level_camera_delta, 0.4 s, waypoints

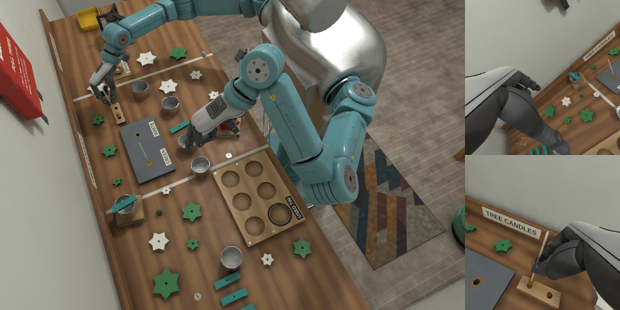R -430 908 725, 19 89 -41, -90 0 -43, 0, tips 15 41 124, 16 56 126, 6 44 71. L -47 620 388, 0 100 0, 90 0 43, 72, tips 15 12 123, 16 -106 124, 6 -44 75. Base. Camera 1017, 0 87 49, 100 0 0

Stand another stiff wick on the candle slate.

R507500495500500500501t500503499i501498500m500500500 L493522481503494503484t500488501i500512501m500501501 B500500500
